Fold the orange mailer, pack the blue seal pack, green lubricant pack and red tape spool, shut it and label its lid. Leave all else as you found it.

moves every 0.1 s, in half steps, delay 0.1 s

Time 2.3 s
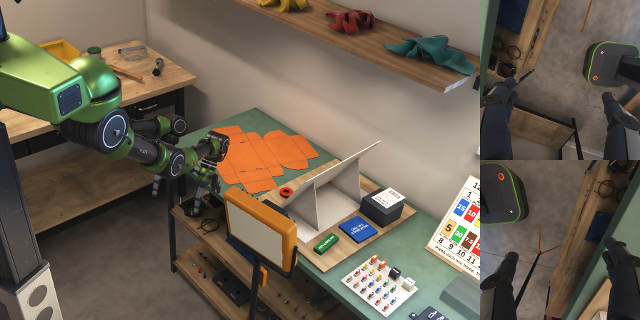C536 R482816608500600500547500588126t500425646i512574647m488574647e452730551 L443806618500600500453500412126t500575645i512426647m488426647e383722587

R497496497 L495498497
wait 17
R498498501502502499500t500501500i500499500m500499500 L496496501501498497500t500499500i500501500m500501500
R501494515506508500500t500509500i500491500m500491500 L499496521504494492500t500491500i500509500m500509500
R503486535513520502500t500512500i500488500m500488500 L500494546508486485500t500488500i500512500m500512500
R506472559522534503500t500511499i500489499m500489499 L500482578512476473500t500489500i500511500m500511500
R506460578529546505500t500510499i500490499m500490499 L498464597515464462500t500489500i500511500m500511500
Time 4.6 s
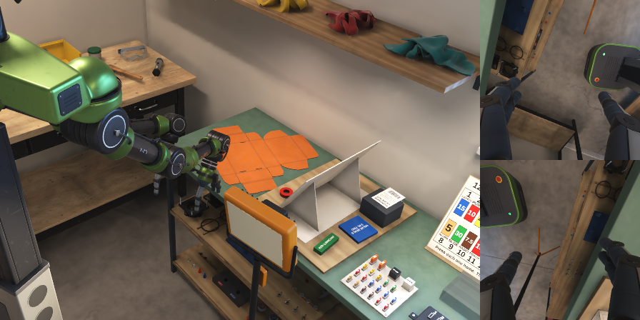C536 R482815611499600504553497585110t500435646i512563647m488563647e453728553 L443805623504600502457504410112t500565646i512436647m488436647e380724588

R504444583536552507500t500511500i500489500m500489500 L488438600515456455500t500489500i500511500m500511500
R501428580539556509500t500512500i500488500m500488500 L478416589512452454500t500489500i500511500m500511500
R494414565539558510500t500512500i500488499m500488499 L468394569510448455500t500489500i500511500m500511500
R490400554537558511500t500512495i500488494m500488494 L458380553509446455500t500489497i500511496m500511496
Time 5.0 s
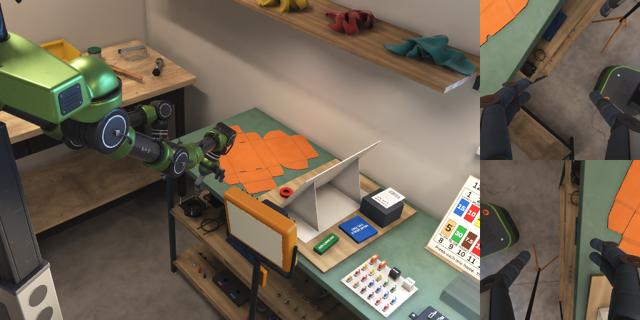C536 R484807625500597523575485565083t500449645i512550647m488550647e453731549 L442796639526596513482518403085t500552646i512449647m488449647e366735588

R483386539538558513500t500512489i500487488m500487488 L448370536508444460500t500489492i500511491m500511491
R481374527536558514500t500513485i500487486m500487486 L440366524507444464500t500488486i500513485m500513485
R480364515535558516500t500512489i500490490m500490490 L430368510507440468500t500488487i500511488m500511488
R479358507535558516500t500503499i500499499m500499499 L422376500506440473500t500494495i500501499m500501499
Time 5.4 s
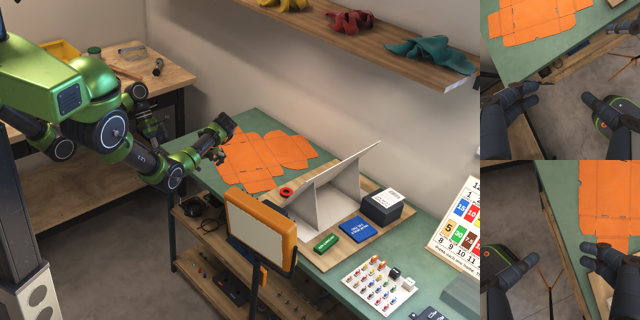C536 R481788632504591541592481533049t500465633i512532633m488532633e449739540 L435775646539587528517523404053t500536635i512466635m488466635e354744582

R479354499533558517500t500508497i500495498m500495498 L425402491505446482500t500494498i500503499m500503499
R480354492533558517500t500502498i500498499m500498499 L434428490505456490500t500499498i500502498m500502498
R486354488533558517500t500501497 L456460489504472494500t500499497i500503496m500503496
R491358486533558517500t500499499 Lt500499498i500502498m500502498
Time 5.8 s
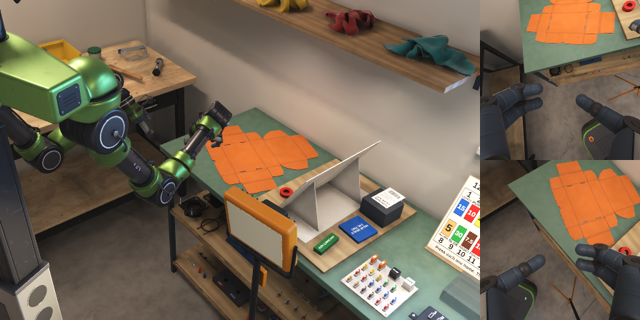C536 R479765633512583555599486498039t500472630i512528631m488528631e445745532 L423759645538582542546523414043t500530631i512470632m488470632e346749575

R496362487531560517500
R501370489531558517500 L497498499
R503390491526550515500 Li500501500m500501500
R504416492523540512500
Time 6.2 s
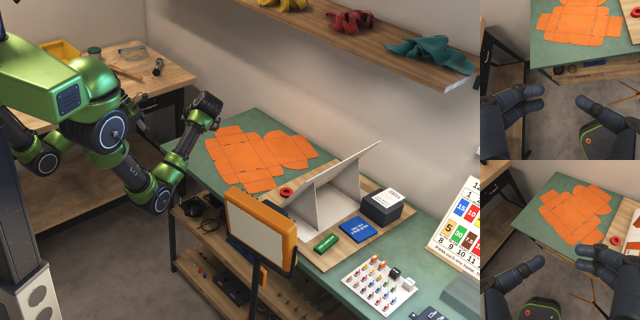C536 R479743631524575562593499465040t500471629i512528631m488528631e443747529 L422758645537582545550523417041t500529629i512471631m488471631e346750574

R501448496
R499474496508512504500
R499490498
R499496498
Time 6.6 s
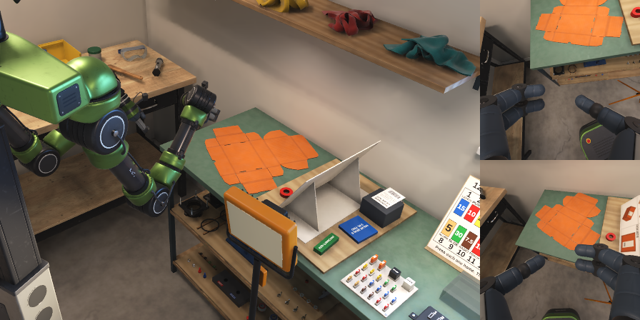C536 R479734631530571564588506452040t500471629i512528631m488528631e442748528 L422758645537582545550523417041t500529629i512472631m488472631e346750574

hold
hold
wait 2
R496498495 L497498497
hold
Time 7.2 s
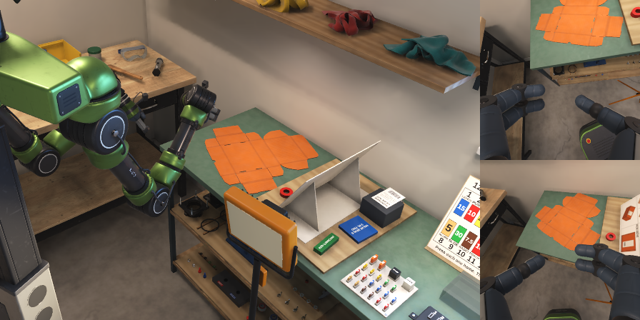C536 R479734631530571564588507452040t500471629i512528631m488528631e442748528 L422758645537582545550523417041t500529629i512472631m488472631e346750574

hold
hold
R497498499 L497498499
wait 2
B501501499
B505505496
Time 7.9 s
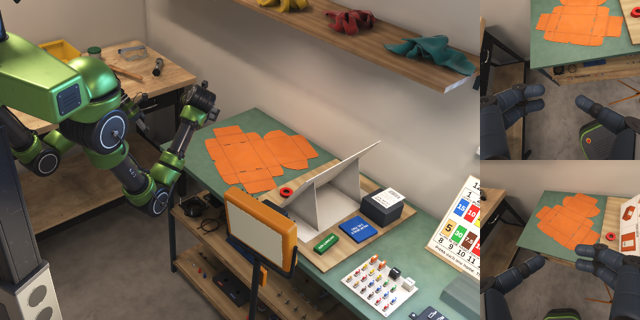C536 R479734631530571564587507452040t500471629i512528631m488528631e442748528 L421758645537582545550523416041t500529629i512472631m488472631e346750575

B510510491
B516516485
L496502506498500501500 B521521480
B527526476
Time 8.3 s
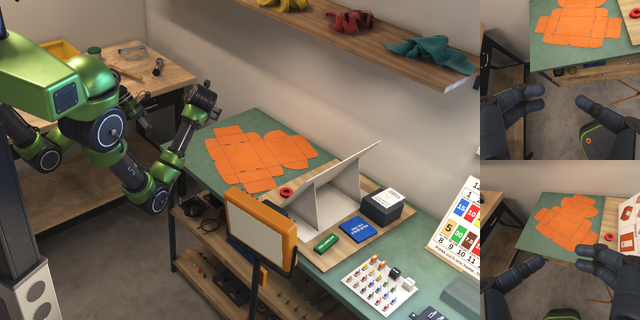C536 R482734633532571563586507449040t500471629i512528631m488528631e440748533 L425758650538581543546524415041t500529629i512472631m488472631e346750583

B532531471
B537535467
B541539463
B544542460
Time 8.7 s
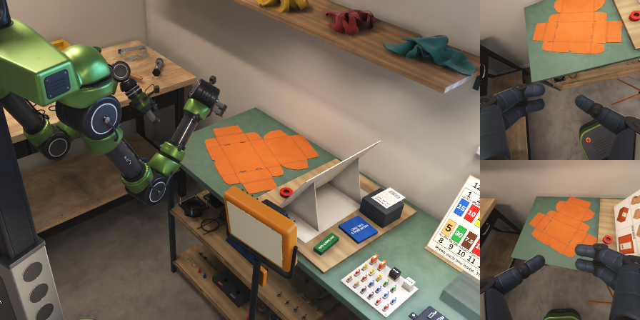C536 R488734642538571560580507441040t500471629i512528631m488528631e438748546 L433758664542582539538523411041t500529629i512472631m488472631e349749605

B547545457
B550547455
B553549454
B554550452
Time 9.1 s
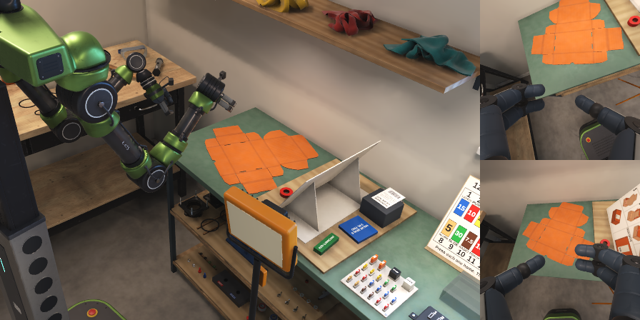C536 R499734652545571554572507431040t500471629i512528631m488528631e436748563 L446758681547582533527523406041t500529629i512472631m488472631e355749633

B555551451
B555552451
B555551451
B553550452
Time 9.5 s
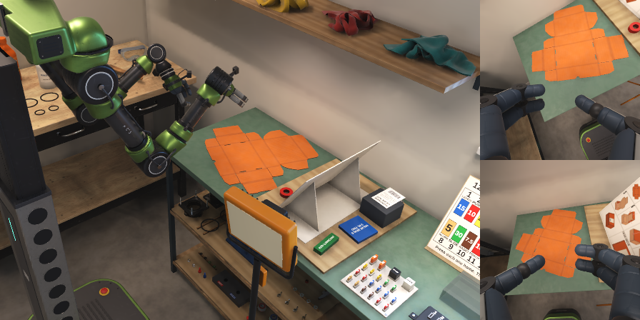C536 R511734662552571547562506422040t500471629i512528631m488528631e437748582 L464758698551582526513523404041t500529629i512472631m488472631e367749663

B552549453
B549547456
B547544458
B543541461
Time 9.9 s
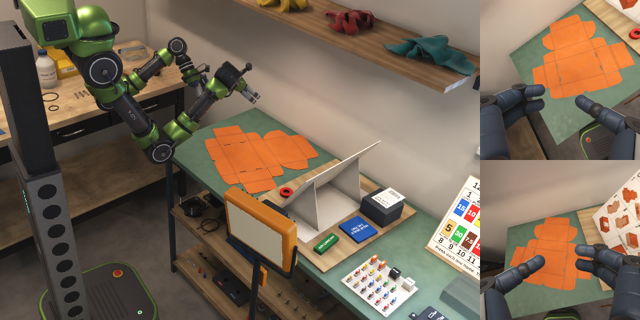C536 R524734670558571540551506414040t500471629i512528631m488528631e440748599 L481758711554582519500523403041t500529629i512472631m488472631e381750689

B540537464
R498498494 B535533468
B530529473
B525525477
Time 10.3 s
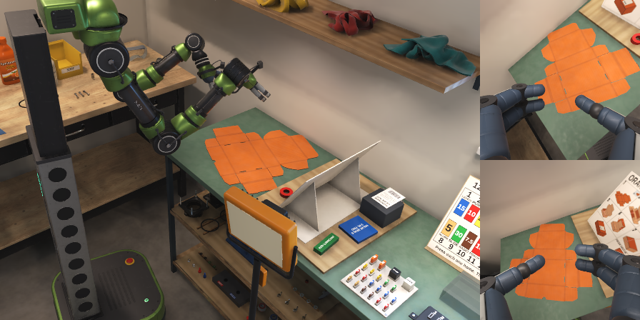C536 R534734673562571534543506410040t500471629i512528631m488528631e444748612 L496758719555582514491523403041t500529629i512472631m488472631e393750706

B520520482
B514515487
B509509492
hold
